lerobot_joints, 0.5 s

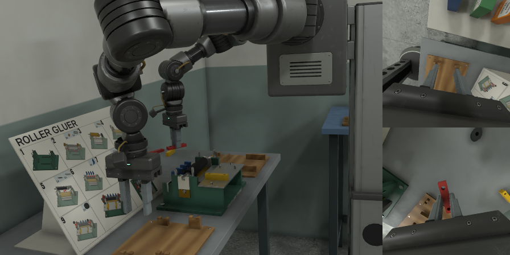R joints 84 36 -114 79 -62 0 -97, 561 -342 105, 1 0 -100, 77 -63 1, 17. L joints 95 61 -121 121 -65 -12 52, 390 399 162, 0 1 -100, 100 -9 0, 38. Torso joints 862. Base. Camera -8 1212 527, 30 -93 -21, -95 -29 -7
{"right_j1.pos": 84.1, "right_j2.pos": 36.1, "right_j3.pos": -114.5, "right_j4.pos": 78.9, "right_j5.pos": -61.6, "right_j6.pos": 0.2, "right_j7.pos": -96.6, "right_grip.pos": 15, "left_j1.pos": 94.6, "left_j2.pos": 60.7, "left_j3.pos": -121.1, "left_j4.pos": 120.9, "left_j5.pos": -65.5, "left_j6.pos": -11.6, "left_j7.pos": 52.1, "left_grip.pos": 35, "t1.pos": 861.7, "forward.pos": 0.0, "left.pos": 0.0, "turn_left.pos": 0.0}

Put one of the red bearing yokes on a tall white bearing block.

{"right_j1.pos": 83.3, "right_j2.pos": 28.5, "right_j3.pos": -106.0, "right_j4.pos": 96.1, "right_j5.pos": -71.8, "right_j6.pos": -8.0, "right_j7.pos": -53.7, "right_grip.pos": 7, "left_j1.pos": 94.6, "left_j2.pos": 60.8, "left_j3.pos": -121.1, "left_j4.pos": 120.9, "left_j5.pos": -65.5, "left_j6.pos": -11.7, "left_j7.pos": 52.1, "left_grip.pos": 35, "t1.pos": 861.7, "forward.pos": 0.0, "left.pos": 0.0, "turn_left.pos": 0.0}
